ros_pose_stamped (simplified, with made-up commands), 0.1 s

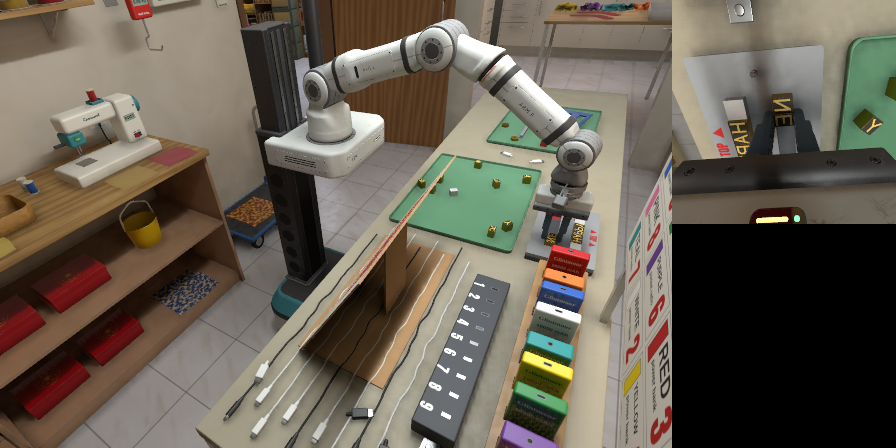R 758 -107 35, 1 0 -100, -100 -1 -1, 21. Base. Camera 737 -964 642, -47 65 -59, 84 53 -9
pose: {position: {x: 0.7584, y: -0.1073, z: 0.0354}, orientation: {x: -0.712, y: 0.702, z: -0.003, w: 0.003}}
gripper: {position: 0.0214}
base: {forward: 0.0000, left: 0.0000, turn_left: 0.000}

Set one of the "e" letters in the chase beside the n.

pose: {position: {x: 0.7587, y: -0.1071, z: 0.0357}, orientation: {x: -0.712, y: 0.702, z: -0.003, w: 0.003}}
gripper: {position: 0.0344}
base: {forward: 0.0001, left: 0.0000, turn_left: 0.000}
